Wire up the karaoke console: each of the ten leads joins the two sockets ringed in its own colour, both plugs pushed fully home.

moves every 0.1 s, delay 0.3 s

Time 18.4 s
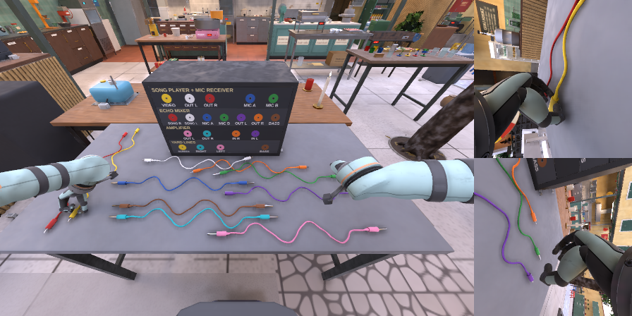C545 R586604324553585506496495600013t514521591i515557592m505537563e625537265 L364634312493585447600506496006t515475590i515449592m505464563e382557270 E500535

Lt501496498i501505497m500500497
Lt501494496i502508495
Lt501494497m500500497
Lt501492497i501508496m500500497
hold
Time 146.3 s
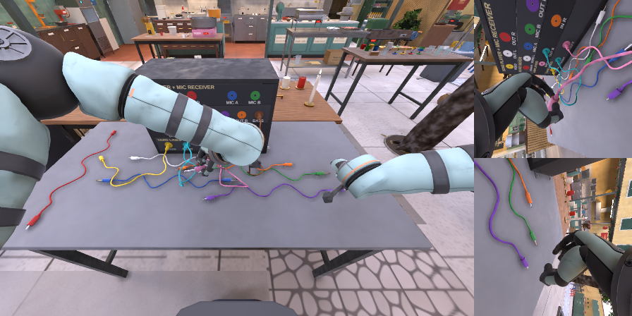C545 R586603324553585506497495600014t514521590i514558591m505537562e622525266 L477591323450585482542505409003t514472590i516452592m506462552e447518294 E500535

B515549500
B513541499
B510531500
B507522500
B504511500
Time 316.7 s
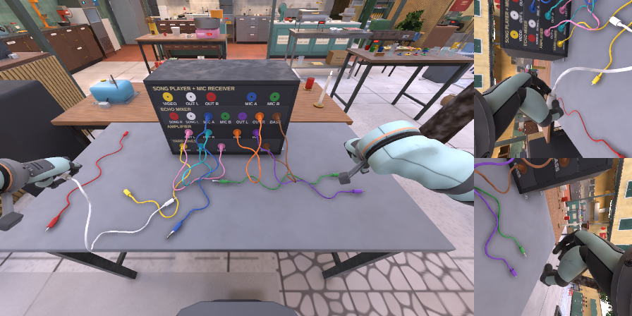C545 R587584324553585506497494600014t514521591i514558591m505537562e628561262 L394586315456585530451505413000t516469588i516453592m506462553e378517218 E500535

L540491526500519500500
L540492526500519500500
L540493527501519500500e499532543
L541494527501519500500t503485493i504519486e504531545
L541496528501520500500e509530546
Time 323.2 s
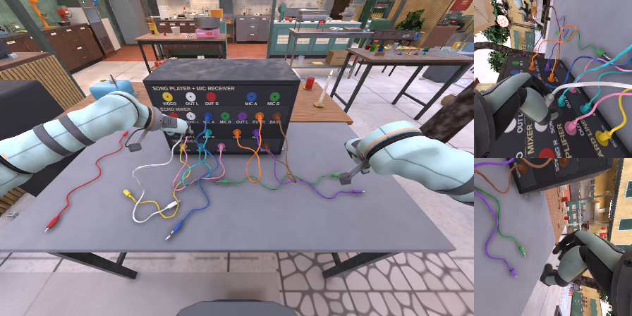C545 R587584323553585506497494600014t514521591i514558591m505537562e628561261 L458586356497582557401505488000t515467590i516459591m506462552e389558279 E500535

L461527498498482500500
L461527499499482500500t503484490i504514489
L462526499499482500500t502485490i503513489
L462526499499482500500t503483489i504515488
L461526499500481500500t503481487i504516486
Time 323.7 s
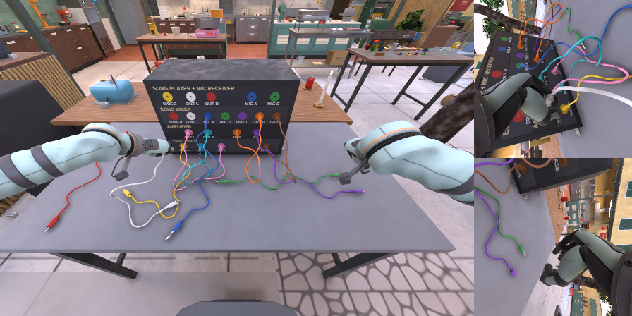C545 R587584323553585506497494600014t514521591i514558591m505537562e628561261 L439601350482584552409506459000t515466591i516459591m506462553e378558264 E500535

L462526499500482500500i504517485
L467527499499485500500
L474526499499488500500
L485524499500492501500
L494523499t503482488i504516487
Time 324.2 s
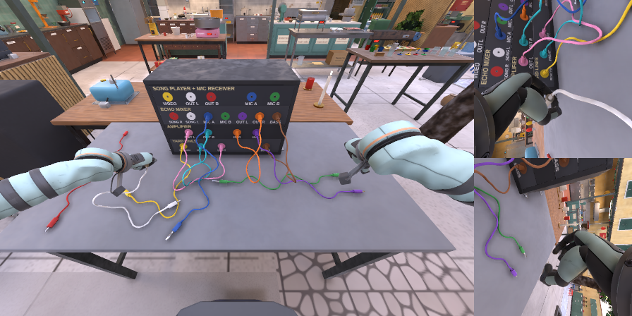C545 R587584323553585506497494600014t514521591i514558591m505537562e628561261 L417616350467585542428506431000t514466591i516459591m506462553e375563257 E500535

L498522499500499500500t503484489i504514488
L500520499t502486491i503512490
L501511499t502492494i502506494m500500502
Lt500504499i499493499m499501506
Lt500512500i498485500
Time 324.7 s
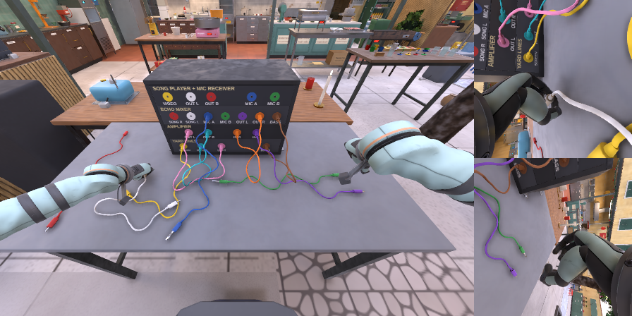C545 R587584323553585506497494600014t514521591i514558591m505537562e628561261 L411630349463585537435505424000t514466591i516459591m506462553e376571255 E500535

Lt500513501i498484501m499501509
Lt500511501i499487499m500501508
Lt500505500m500501504
Li500499500
hold
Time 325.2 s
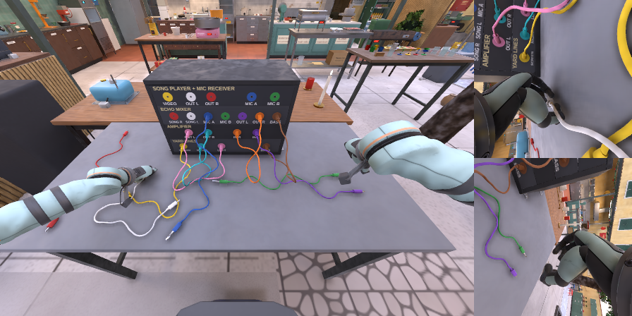C545 R587584323553585506497494600014t514521591i514558591m505537562e628561261 L411632349463585538435505424010t514477591i514445592m505463560e376573255 E500535

Lt500499500i500501500
Lt500493498i500505498m500500498
Lt501488496i501509496m500500497
Lt501490497
Lt500497500i500502500m500500497
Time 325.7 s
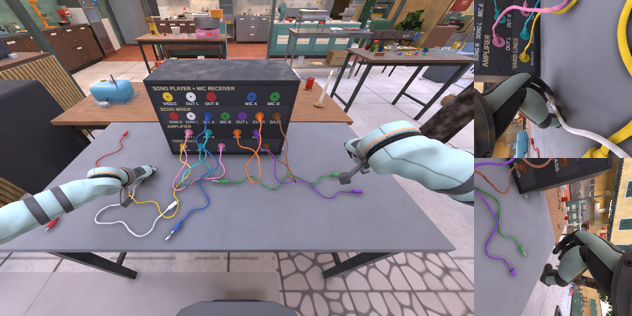C545 R587584323553585506497494600014t514521591i514558591m505537562e628561261 L411632349463585538435505424014t514479590i514442591m505464562e376573255 E500535

Lt499504502i499496503m500500497
Lt499504502i499497503
Lt500502501m500499498
Li500501500
Lt500499500m500500501
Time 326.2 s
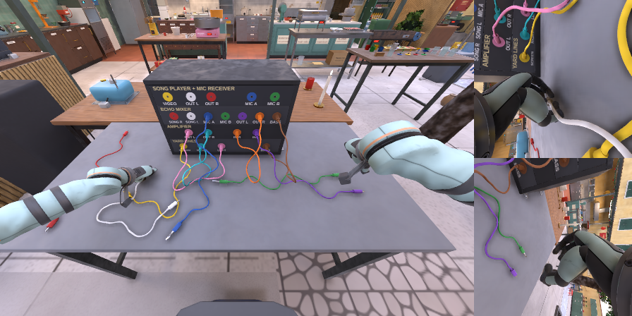C545 R587584323553585506497494600014t514521591i514558591m505537562e628561261 L411632349463585538435505424005t514472589i515446590m505464557e376573255 E500535

Lt500499500
Lm500500502
L501497499m500500502
L501488499m500500502
L500478499m500500502
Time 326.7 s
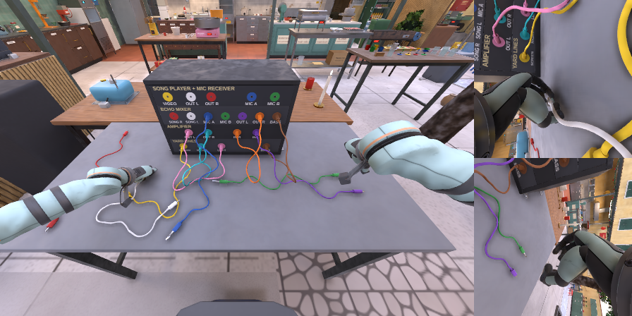C545 R587584323553585506497494600014t514521591i514558591m505537562e628561261 L411632349463585538435505424005t514473590i515446591m505464557e376573255 E500535

L500475499t500501500
L500477499
L500486499m500500501
hold
L500498499
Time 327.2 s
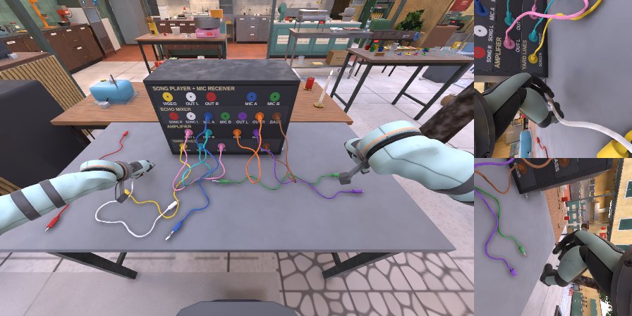C545 R587584323553585506497494600014t514521591i514558591m505537562e628561261 L411624349463585538435505424006t514473590i515446591m505464560e375569255 E500535

hold
hold
L500503499i500499501m500500501
L500507499t500505504i499495504
L501509499t499515509i498486509
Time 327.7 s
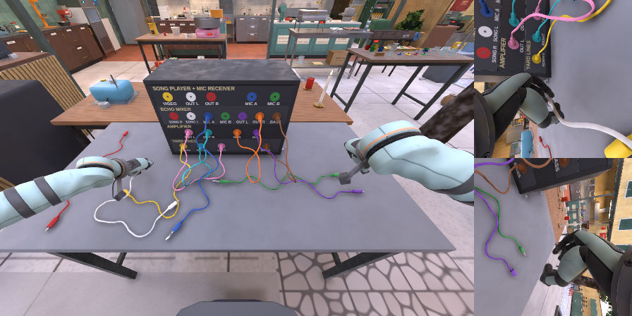C545 R587584323553585506497494600014t514521591i514558591m505537562e628561261 L411622349463585538435505424006t514474590i515446591m505464560e375567255 E500535

L501511499t498525510i498478509m500500501
L500511499t499521507i499483506
L500510499t499514503i500488502
L501509499
L500507499
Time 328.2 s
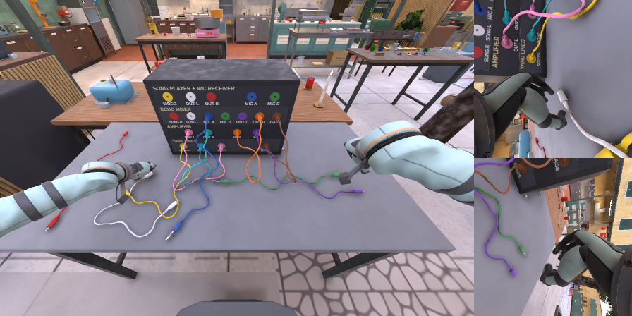C545 R587584323553585506497494600014t514521591i514558591m505537562e628561261 L411627349463585538435505424031t513490600i513429601m505464562e375570255 E500535

L500504499
L499504499
hold
hold
Lt503502501i500500501
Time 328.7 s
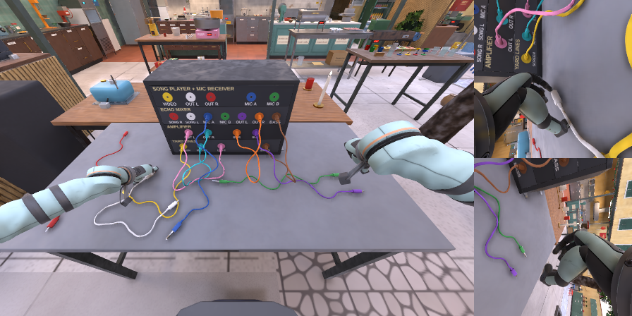C545 R587584324553585506497494600014t514521591i514558591m505537562e628561262 L411631350462585538435505424044t510499601i512421602m505464562e376573256 E500535

Lt504502501
hold
Lt505502500
hold
L497500499t506502500
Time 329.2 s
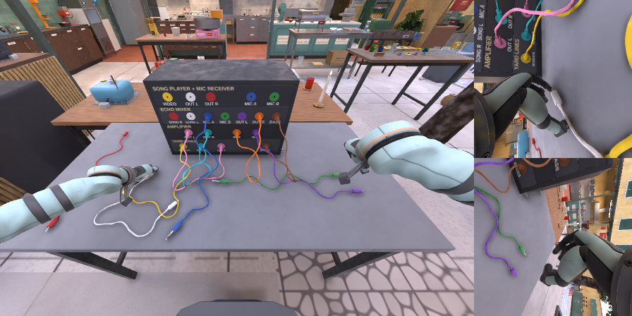C545 R587584324553585506497494600014t514521591i514558591m505537562e628562262 L411631350462585537435504424045t509499601i512421602m505464562e376573256 E500535

L497490500t507502500
L496479502
L492474505t501500500
L489478507501500500500t497499500
L492487506
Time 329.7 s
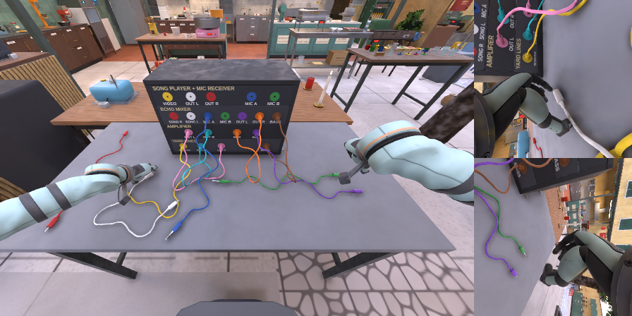C545 R587584323553585506497494600014t514521591i514558591m505537562e628561261 L411628350462585537435505424046t515501601i512421602m505464562e376572255 E500535

L497495502
hold
hold
hold
Le502511500
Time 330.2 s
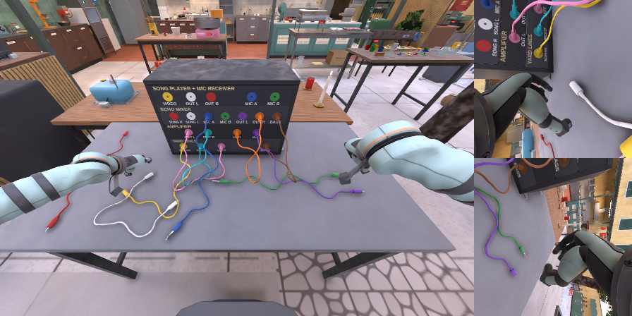C545 R587584323553585506497494600014t514521591i514558591m505537562e628561261 L407621353463585538435505424045t513500601i512421602m505464562e375566256 E500535

Le503520497
Le504525496
Le506528496
Le507528496
hold
Li500500499
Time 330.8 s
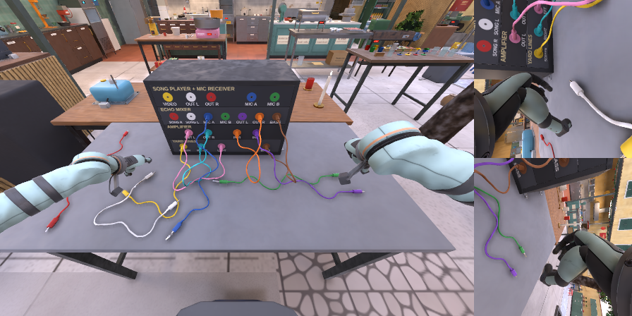C545 R587584323553585506497494600014t514521591i514558591m505537562e628561261 L407621353463585538435505424045t513500601i512421602m505464562e376573254 E500535

hold
hold
L501498498500505500500t500497497i500504496
L502499498500511500500t500492491i500510490
L502499498500515500500t500488490i500512491
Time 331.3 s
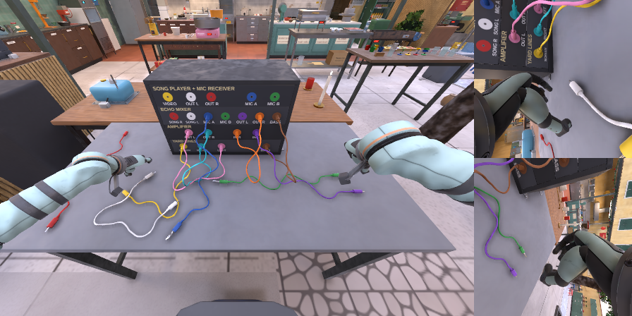C545 R587584323553585506497494600014t514521591i514558591m505537562e628561261 L407621353463585538435505424045t513500601i512421602m505464562e377579253 E500535

L502498497500518500500t501489492i501510493
L502498497500519500500t501491496i501509498e499495502
L502499497500519500500t501494498i501505499
L502499498500519500500i500505500
L502498498500519500500t500498500i501504500
